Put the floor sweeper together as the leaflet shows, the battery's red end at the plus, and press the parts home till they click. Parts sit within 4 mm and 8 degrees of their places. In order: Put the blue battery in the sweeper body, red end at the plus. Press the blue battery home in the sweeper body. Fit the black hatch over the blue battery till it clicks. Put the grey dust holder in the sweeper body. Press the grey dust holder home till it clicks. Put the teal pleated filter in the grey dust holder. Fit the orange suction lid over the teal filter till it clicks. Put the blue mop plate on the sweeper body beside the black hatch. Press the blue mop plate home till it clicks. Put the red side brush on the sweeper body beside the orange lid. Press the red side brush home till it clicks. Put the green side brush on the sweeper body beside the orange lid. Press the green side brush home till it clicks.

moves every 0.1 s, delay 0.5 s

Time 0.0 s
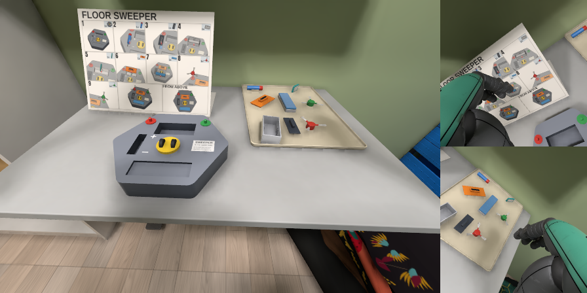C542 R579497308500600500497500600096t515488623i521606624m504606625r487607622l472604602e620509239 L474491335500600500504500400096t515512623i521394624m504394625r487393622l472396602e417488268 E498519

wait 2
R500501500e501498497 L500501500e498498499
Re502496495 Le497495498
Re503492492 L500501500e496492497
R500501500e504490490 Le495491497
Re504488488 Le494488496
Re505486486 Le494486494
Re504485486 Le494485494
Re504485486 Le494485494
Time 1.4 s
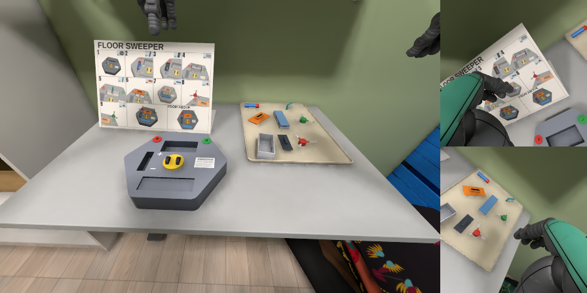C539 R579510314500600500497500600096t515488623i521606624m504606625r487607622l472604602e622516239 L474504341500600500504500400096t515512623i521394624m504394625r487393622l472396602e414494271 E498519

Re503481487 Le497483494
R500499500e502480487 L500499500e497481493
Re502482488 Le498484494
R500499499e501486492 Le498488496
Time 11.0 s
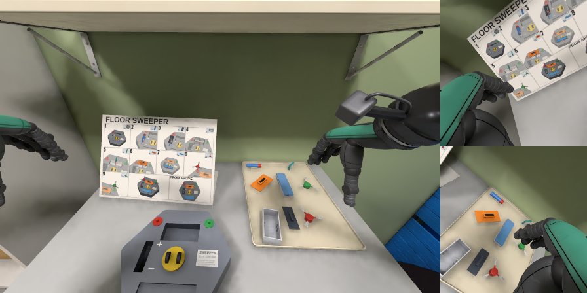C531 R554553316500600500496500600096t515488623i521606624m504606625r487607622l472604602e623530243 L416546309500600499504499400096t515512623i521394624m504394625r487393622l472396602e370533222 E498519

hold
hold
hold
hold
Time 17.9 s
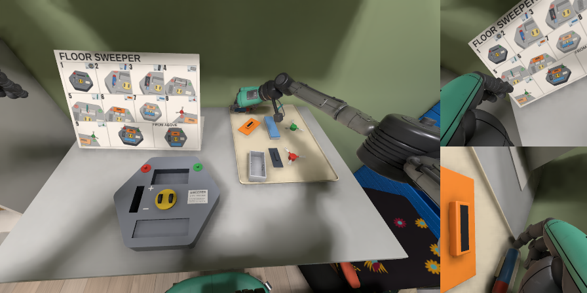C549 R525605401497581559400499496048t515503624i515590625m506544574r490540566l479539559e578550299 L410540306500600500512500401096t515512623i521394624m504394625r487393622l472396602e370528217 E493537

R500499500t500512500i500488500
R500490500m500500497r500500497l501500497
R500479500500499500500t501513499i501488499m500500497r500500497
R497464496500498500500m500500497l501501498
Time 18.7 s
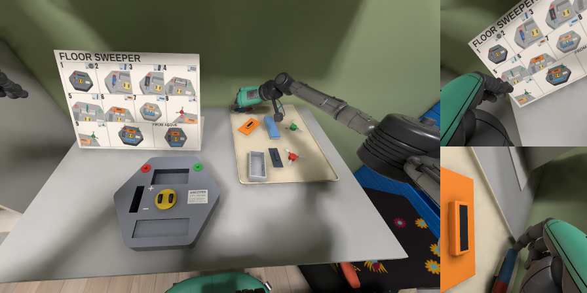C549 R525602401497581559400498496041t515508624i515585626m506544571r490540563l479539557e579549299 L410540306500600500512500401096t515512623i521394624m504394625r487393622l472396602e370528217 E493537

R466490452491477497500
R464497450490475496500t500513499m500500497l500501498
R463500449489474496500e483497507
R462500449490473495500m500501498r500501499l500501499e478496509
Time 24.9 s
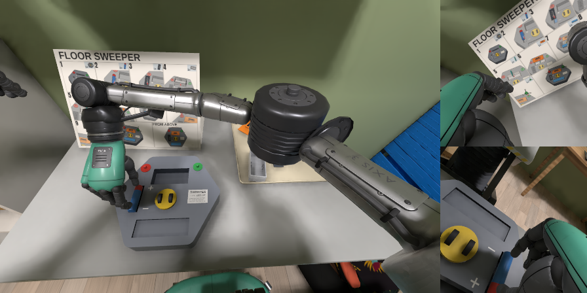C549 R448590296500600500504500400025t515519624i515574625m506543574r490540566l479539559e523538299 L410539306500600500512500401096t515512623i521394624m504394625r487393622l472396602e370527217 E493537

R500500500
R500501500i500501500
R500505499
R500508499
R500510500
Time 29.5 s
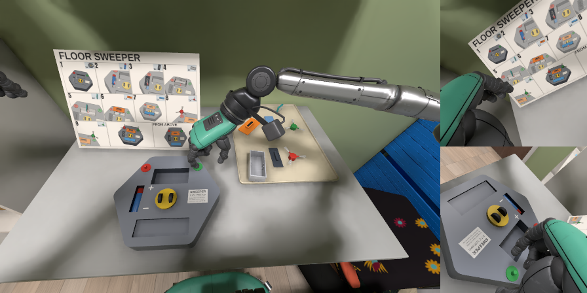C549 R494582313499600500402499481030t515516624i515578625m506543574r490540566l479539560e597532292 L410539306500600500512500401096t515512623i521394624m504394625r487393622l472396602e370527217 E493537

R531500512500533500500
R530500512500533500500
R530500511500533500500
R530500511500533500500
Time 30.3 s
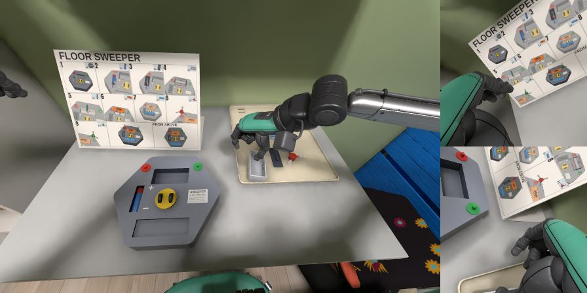C549 R521582324498600501430498571030t515516624i515578625m506543574r490540566l479539560e617530269 L410539306500600500512500401096t515512623i521394624m504394625r487393622l472396602e370527217 E493537

R545519518500524499500
R535527514500514500500
R519530507500506500500
R505523501
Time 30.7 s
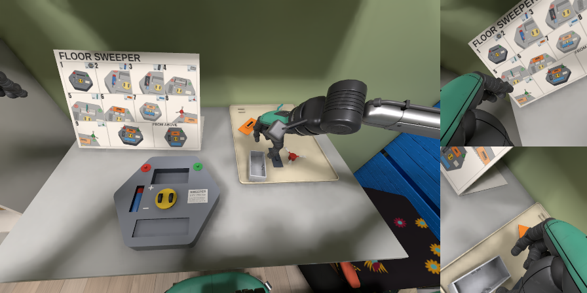C549 R532583328498600502463497593030t515516624i515578625m506543574r490540566l479539560e619531265 L410540306500600500512500401096t515512623i521394624m504394625r487393622l472396602e370527217 E493537

R501511500
hold
hold
R497505503e497497507
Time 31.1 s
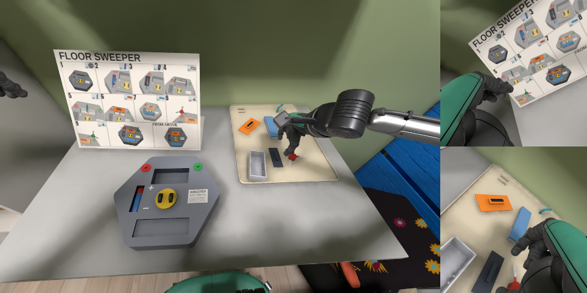C549 R549589334499600503496497600030t515516624i515578625m506543574r490540566l479539560e621532260 L410540306500600500512500401096t515512623i521394624m504394625r487393622l472396602e370528217 E493537

R494512507
R493516508
R495518505
R498516502
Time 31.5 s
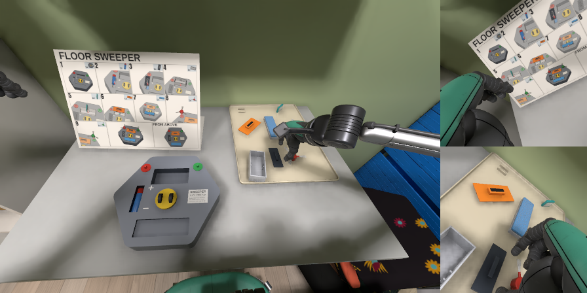C549 R550595335500600503497497600030t515516624i515578625m506543574r490540566l479539560e621534260 L410540306500600500512500401096t515512623i521394624m504394625r487393622l472396602e370527217 E493537

R500512500
R500507500
hold
R500501500
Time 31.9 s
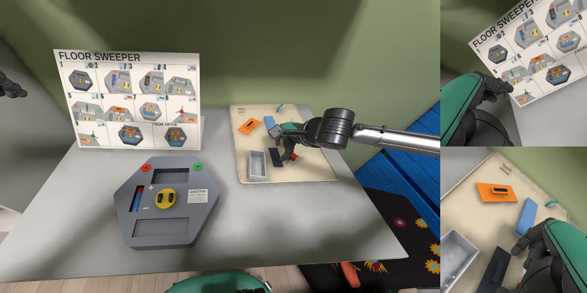C549 R548600337500600503497497600030t515516624i515578625m506543574r490540566l479539560e619534264 L410539306500600500512500401096t515512623i521394624m504394625r487393622l472396602e370527217 E493537

hold
Rt501503500i500497500
Rt501505500i500495500
Ri500495500
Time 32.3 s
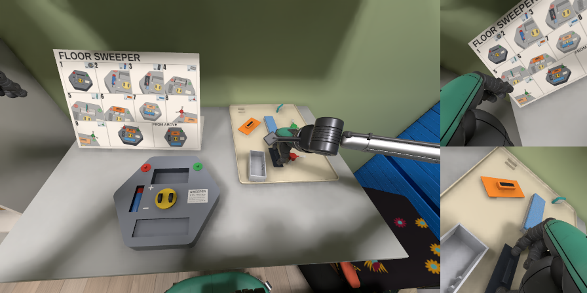C549 R548604338500600503497497600030t514516624i515578625m506543574r490540566l479539560e619535266 L410539306500600500512500401096t515512623i521394624m504394625r487393622l472396602e370527218 E493537

Ri500495500
Rt501505500i500495500
Ri500495500
Ri500500499
Rt500504500i500501500
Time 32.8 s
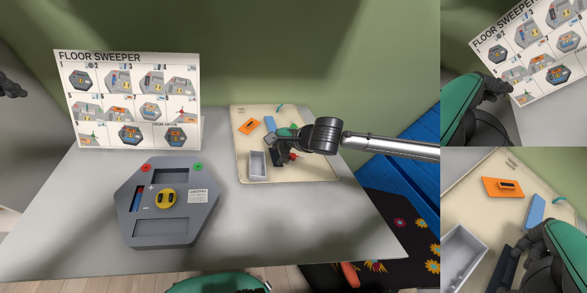C549 R548604337500600503497497600027t514517624i515574625m506543574r490540566l479539560e619535266 L410539306500600500512500401096t515512623i521394624m504394625r487393622l472396602e370527218 E493537

Rt500504500
Rt500504500
Rt500504500
Rt500504500
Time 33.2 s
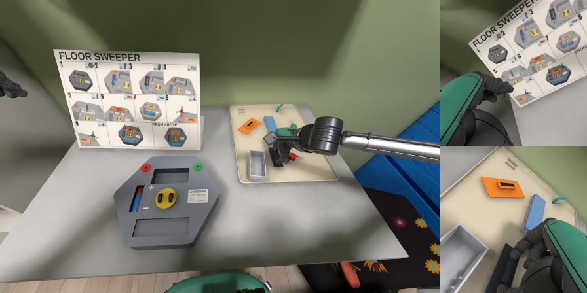C549 R548604338500600503497497600022t515520624i515571626m506543574r490540566l479539560e619535265 L410539306500600500512500401096t515512623i521394624m504394625r487393622l472396602e370527217 E493537

Rt500505500
hold
Rt500501500i500498500
Rt501505499i501493499m500500499r500500499l500500499
Rt501510498i501489498m500500497r500500497l500500497
Rt501513497i501488497l501500497
R500499500m500500497r500500497
R500489500i501489497m500500497r500500497l501501497
R499475500t501512497m500500497r500500497
R493458500m500500497r500500497
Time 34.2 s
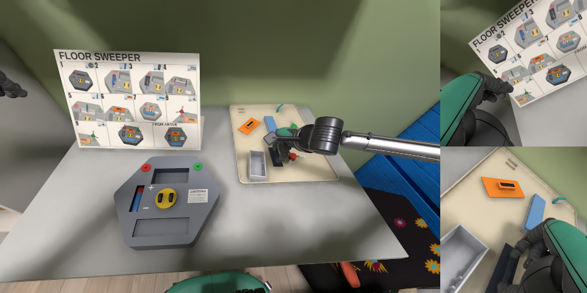C549 R548604337499600503497497600019t515523625i515571626m506543574r490540566l479539559e619535266 L410539306500600500512500401096t515512623i521394624m504394625r487393622l472396602e370527218 E493537

R482450499m500500497r500500497l500500498
R463458499
R446473500m500500497r500501497l500500498e472489544
R436487499e461491552
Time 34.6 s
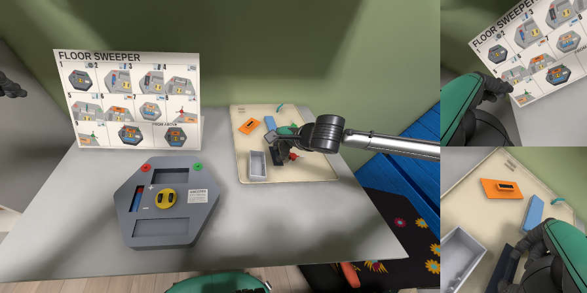C549 R548601337500600503497497600018t515524624i515570625m506544570r490540562l479539556e619534265 L410539306500600500512500401096t515512623i521394624m504394625r487393622l472396602e370527217 E493537

R433495496e454494551
R432500491500499500500m500501498r499501499l500501499e450498546
R433500487e445499541
R435500482e443500535
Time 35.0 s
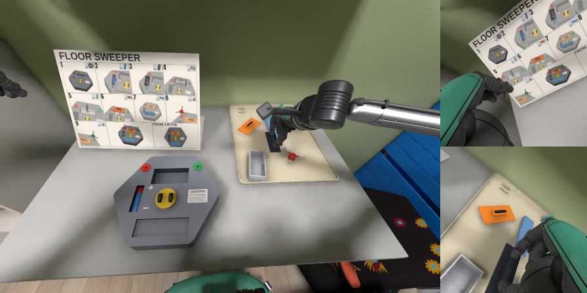C549 R534583337499600503497497600017t515525624i515571625m507544566r490540559l479540553e613530275 L410539306500600500512500401096t515512623i521394624m504394625r487393622l472396602e370527218 E493537

R436500478t500512498i502488498r500501499l500501499e440501529
R437499473e439500523
R439500469e437501517
R442500464e437502512
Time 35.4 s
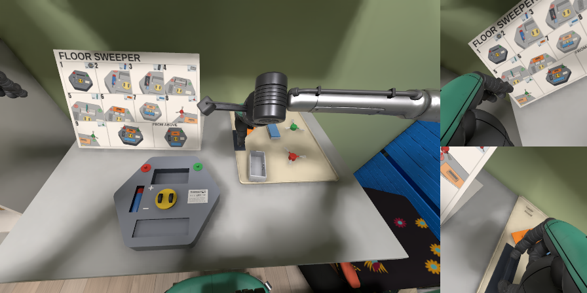C549 R511582335500600503497497600018t515525624i515571625m507544564r490541557l479540552e599529290 L410540306500600500512500401096t515512623i521394624m504394625r487393622l472396602e370528217 E493537

R444499461e438502506
R447500458e439503501
R449501456e440503495
R454507456
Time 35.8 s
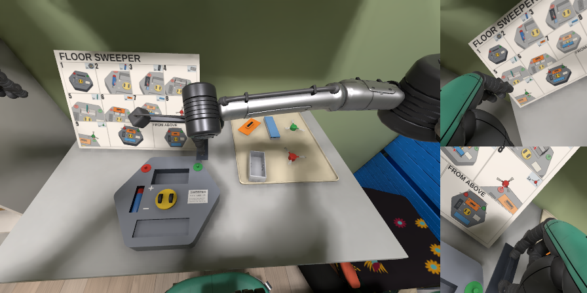C549 R482583324500600503497497600018t514525624i515571625m507545563r490542556l478542551e569529304 L410540306500600499512499401096t515512623i521394624m504394625r487393622l472396602e370528217 E493537

R460513460
R475521473
R488523487
R498516497e497513498
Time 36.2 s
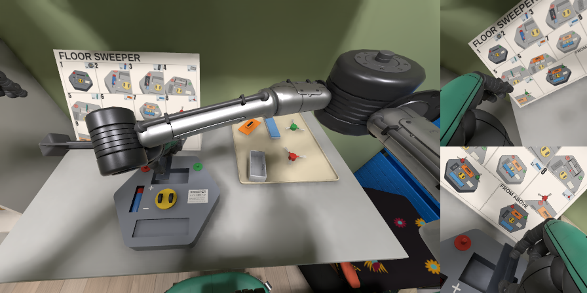C549 R462582310500600503497497600018t514525625i516571625m507545563r490542556l478542551e550529305 L410539306500600500512500401096t515512623i521394624m504394625r487393622l472396602e370527217 E493537

hold
hold
hold
R500502500t502512497r500501500
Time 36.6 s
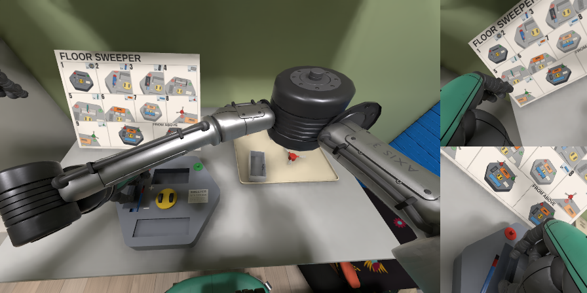C549 R449589296500600503497497600018t514525625i516571625m507545563r490542556l478542551e530533302 L410540306500600500512500401096t515512623i521394624m504394625r487393622l472396602e371528218 E493537

R500505500500501499500e499510499
R501506500e499514499
R500504499e500513499
R501503500
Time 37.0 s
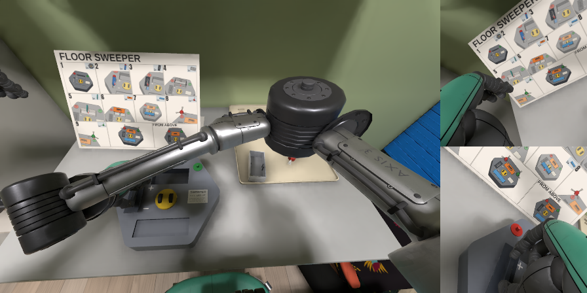C549 R448592296500600503497497600018t514525625i516571625m507545563r490542556l478542551e529537301 L410540306500600500512500401096t515512623i521394624m504394625r487393622l472396602e370528217 E493537

R500502500
R500502500
hold
hold
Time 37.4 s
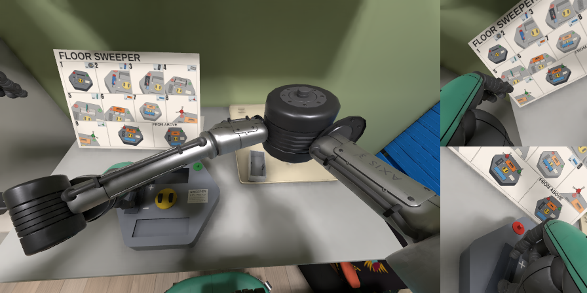C549 R448593296501600502497498600018t515525624i516571625m507545563r490543556l478542551e528539301 L410539306500600500512500401096t515512623i521394624m504394625r487393622l472396602e370527217 E493537

R500505500
R500509500e501512498
R501513500e502517497
R501517500e502517497
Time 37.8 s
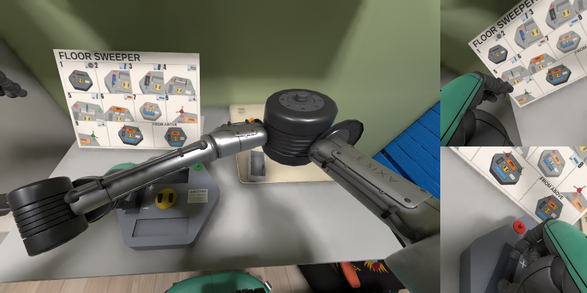C549 R448594296501600503497497600018t515525624i516571625m507545563r490543556l478542551e529541301 L410539306500600500512500401096t515512623i521394624m504394625r487393622l472396602e370527217 E493537

R501517500e500512498
hold
hold
hold
R501508501
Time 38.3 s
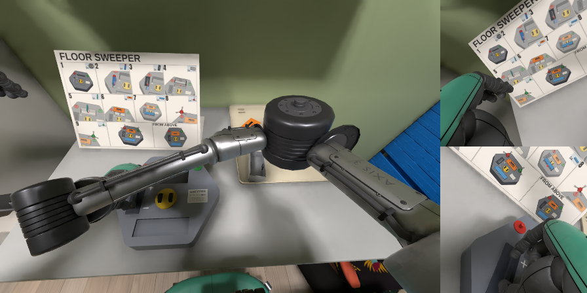C549 R448595296500600503497497600018t515525624i515571625m507545563r490543556l478542551e529544301 L410540306500600500512500401096t515512623i521394624m504394625r487393622l472396602e370528218 E493537

R501501501500500498500
R500499501
R500498500
hold
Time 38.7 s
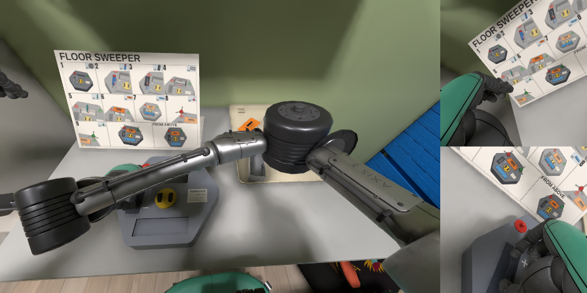C549 R448595296499600502497498600017t514526623i515572625m507545563r490543556l478542551e529546301 L410539306500600500512500401096t515512623i521394624m504394625r487393622l472396602e370528218 E493537

R500498499
hold
hold
Rt500506499i500494499
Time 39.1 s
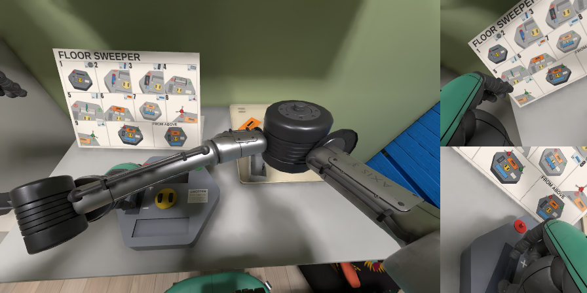C549 R448594296501600501497499600018t515525624i516571625m507545563r490543556l478542551e529545300 L410539306500600500512499401096t515512623i521394624m504394625r487393622l472396602e370527217 E493537

Rt500501500i500501500
Rt500499500
Rt500498500i500501500
Rt500498500i500502500
Rt500497500i500502500
Rt500491500i500508500m500499504r500499502l500499503
Rt500487500i500512500m500499507r500498506
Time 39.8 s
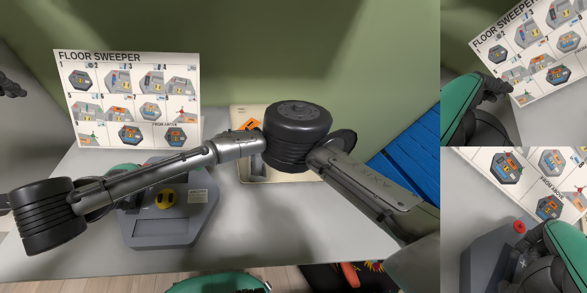C549 R448594296501600502497498600020t515524624i515572626m507545563r490543556l478542551e529545300 L410539306500600500512500401096t515512623i521394624m504394625r487393622l472396602e370527217 E493537

Ri500510500m500499509r500499505l501498506
Rt500493500r500499503
Rm500500504r500500502l500500503
Rm500500502r500500502l500500502
R503490502r500500502l500500502
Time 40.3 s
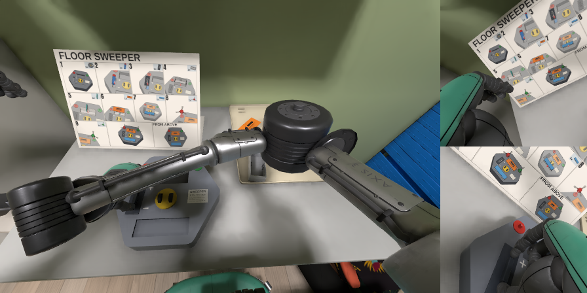C549 R448594296501600502497498600025t515520624i515576626m507544564r490543557l478541551e529545300 L410539306500600500512500401096t515512623i521394624m504394625r487393622l472396602e370527217 E493537

R506473507500499500500m500500501r500500502e508479506
R516466518500494500500r500500502e525468512
R530474533500486500500l501500501e550472516
R542487543500478500500r500499501e574485514
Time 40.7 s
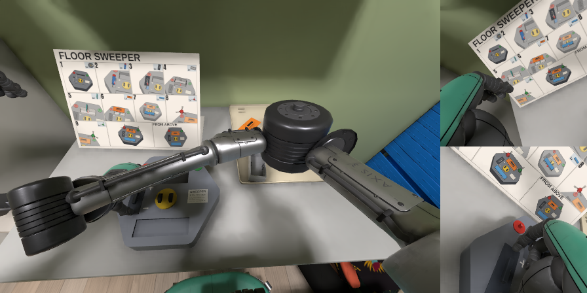C549 R448594296501600502497498600041t515509624i515585626m507543572r490541562l479540557e529545300 L410539306500600500512500401096t515512623i521394624m504394625r487393622l472396602e370527217 E493537

R548495546499471500500r500499501e586500505
R550498542500468500500e589504494
R552501536500467500500e587503484
R555500530500467500500e582499475
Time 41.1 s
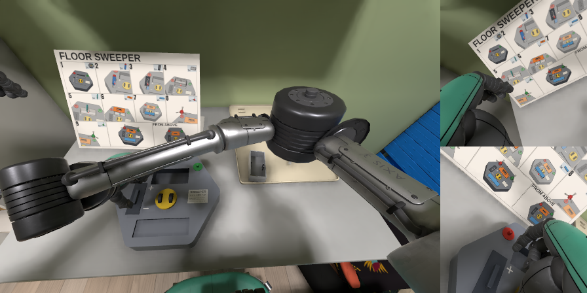C549 R451586299501600502494498600041t515508624i515586626m507543574r490541564l478540559e533539302 L410540306500600500512500401096t515512623i521394624m504394625r487393622l472396602e370528217 E493537

R558500527500466500500e575498468
R561500522500466500500
R563500516499466500500
R564499510499467500500
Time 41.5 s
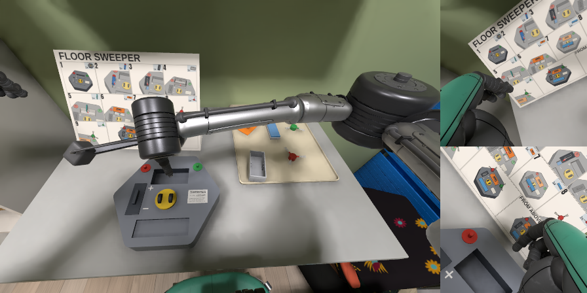C549 R471582318500600502453498588041t515508624i515586626m506543574r490540566l479539560e574536302 L410540306500600500512500401096t515512623i521394624m504394625r487393622l472396602e370528217 E493537

R564499504500467500500
R563503500500472500500
R562510497499480500500
R549519496499488500500
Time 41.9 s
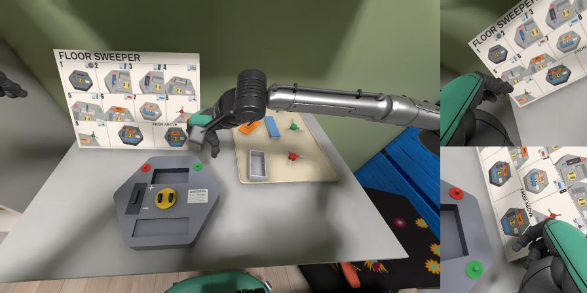C549 R492582327499600502422498562041t515508624i515586626m506543574r490540566l479539560e595535292 L410539306500600500512500401096t515512623i521394624m504394625r487393622l472396602e370527217 E493537

R529526497499494499500
R511524498
R503514500
hold
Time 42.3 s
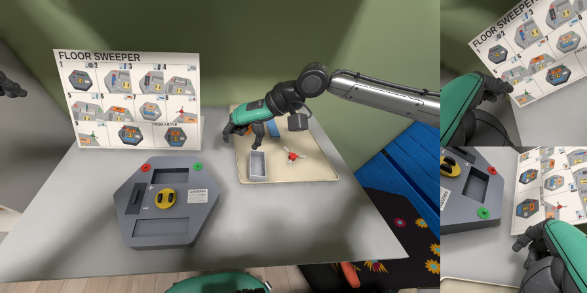C549 R521583329497600502402497520041t515508624i515586626m506543574r490540566l479539560e614536273 L410539306500600500512500401096t515512623i521394624m504394625r487393622l472396602e370527217 E493537

hold
R500500499
hold
R499501499
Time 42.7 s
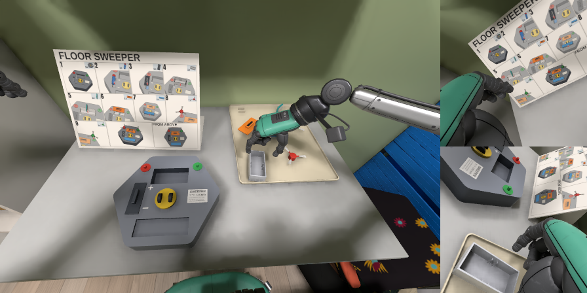C549 R531591328497600501401497513041t515508624i515586626m506543574r490540566l479539560e616538269 L410539306500600500512500401096t515512623i521394624m504394625r487393622l472396602e370527217 E493537

R496510497e499498502
R493519495500499500500e498502503
R494522496e498506502
R497519497e498506502
R500511499
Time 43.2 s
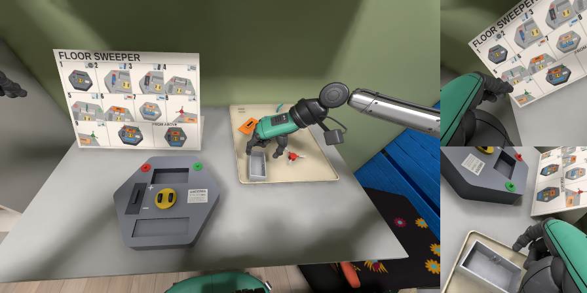C549 R531592328498600501401498513041t515508624i515586626m506543574r490540566l479539560e616538269 L410539306500600500512500401096t515512623i521394624m504394625r487393622l472396602e370527217 E493537

hold
R500500500
hold
hold
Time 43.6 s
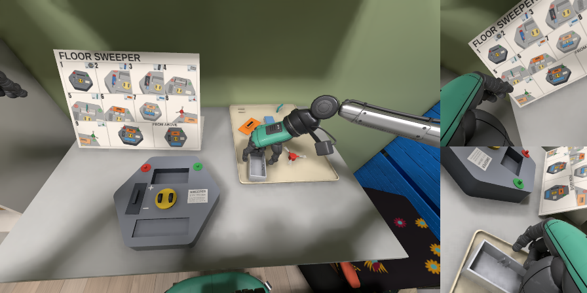C549 R529599327498600500401498512041t515508624i515586626m506543574r490540566l479539560e616539270 L410540306500600500512500401096t515512623i521394624m504394625r487393622l472396602e370528217 E493537

hold
Rt500504500i500497500
hold
R500499500t500504500i500497500
Rt500504500i500496500
Ri500496500
Rt500503500i500496500
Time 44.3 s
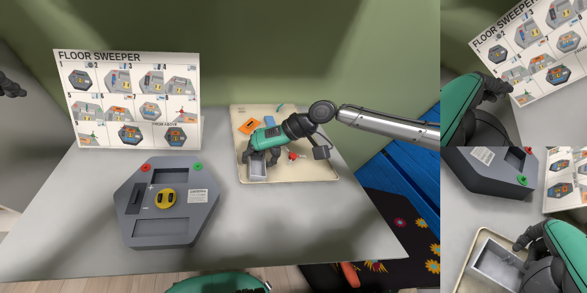C549 R529601327498600501401498512041t515508624i515586626m506543574r490540566l479539560e616539270 L410539306500600500512500401096t515512623i521394624m504394625r487393622l472396602e370527217 E493537

Rt500503500i499495500
Rt500504500i499495500
Rt500504500i500494500
Rt501501500i501497500
Rt501506499i501493498m500500499r500500499l500500499
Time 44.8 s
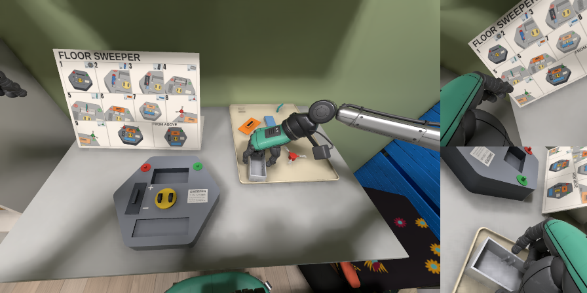C549 R529601327498600501401498512033t515514624i515580626m506543574r490540566l479539560e616539270 L410539306500600500512500401096t515512623i521394624m504394625r487393622l472396602e370527217 E493537

Rt501511499i501489498m500500497r500500497l500500497
R500494500t500512498i501488498
R500482500t500513498m500500497r500500497
R496467499500504500500i501488498m500500497r500500497l501500498
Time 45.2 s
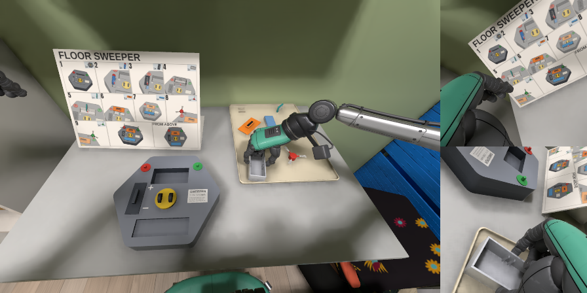C549 R529601327498600501401498512029t515516625i514576626m507543574r490540566l479539560e616539270 L410539306500600500512500401096t515512623i521394624m504394625r487393622l472396602e370527217 E493537

R489454497500512500500t501512498m500500497l501501498
R478455494500520500500m500500497r500500497l501501498
R467465492500528500500m500500497r500500497l500500498
R458480491500532500500
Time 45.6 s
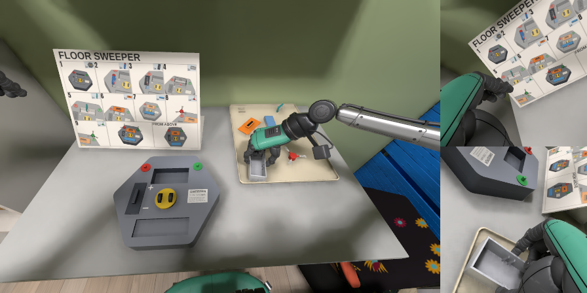C549 R529600327498600500401498512028t515516624i515575625m507543572r490540563l479540557e616539270 L410539306500600500512500401096t515512623i521394624m504394625r487393622l472396602e370527217 E493537

R453490490500533500500m500500497r500501497l500500498e479494530
R452497489500533500500
R452499489500534500500
R452499489501534501500m500501498r499501499l500501499
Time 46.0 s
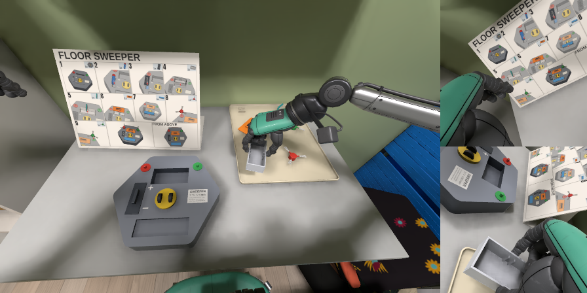C549 R525585326498600501404498526027t515517624i515575625m507543568r490540560l479540555e616535270 L410539306500600500512500401096t515512623i521394624m504394625r487393622l472396602e370527217 E493537

R452498490501534501500
R451499489501534501500e426500541
R450500489500534500500m500501499r500502499l500501499e418499534
R449505488500530500500e417502523
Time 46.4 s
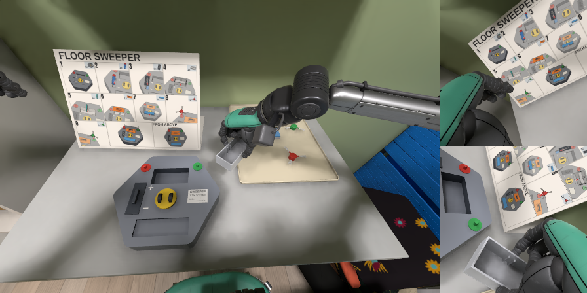C549 R507580322500600501424499565027t515517624i515575625m507543565r491541557l479540553e608533281 L410539306500600500512500401096t515512623i521394624m504394625r487393622l472396602e370527217 E493537

R448511488500523500500e422506512
R457518489500514500500
R475523493
R491520497
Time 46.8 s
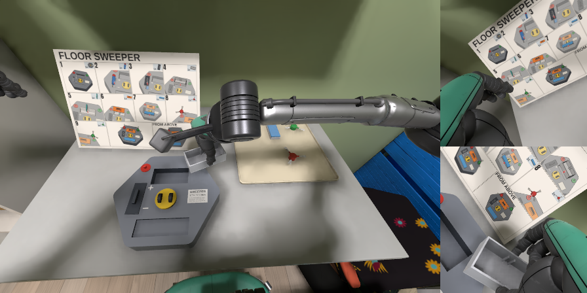C549 R485579317500600502468498595028t515517624i515575625m507544563r490541556l478541552e575534302 L410539306500600500512500401096t515512623i521394624m504394625r487393622l472396602e370527217 E493537

R499511500
hold
hold
hold
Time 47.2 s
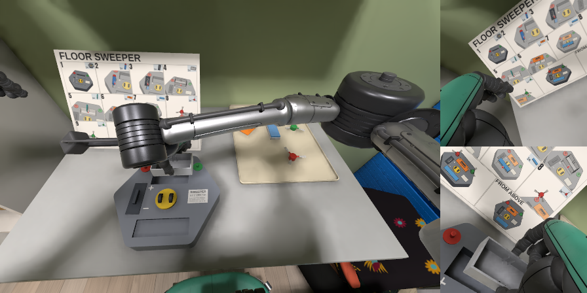C549 R468584313501600501495499600028t515517624i515575625m507545562r490543556l478542551e554537306 L410540306500600500512500401096t515512623i521394624m504394625r487393622l472396602e370527217 E493537

R501502500500499501500
R502505500499498501500
R502506500
R500505500
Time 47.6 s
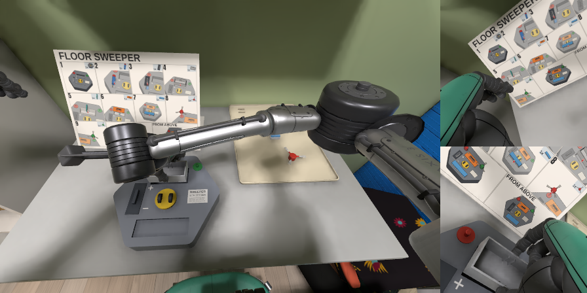C549 R466589313500600501496499600028t515517624i515575625m507545562r490543556l478542551e551539305 L410540306500600500512500401096t515512623i521394624m504394625r487393622l472396602e370527217 E493537

R500504500
R500504499
R500503499t500512498
R500502499
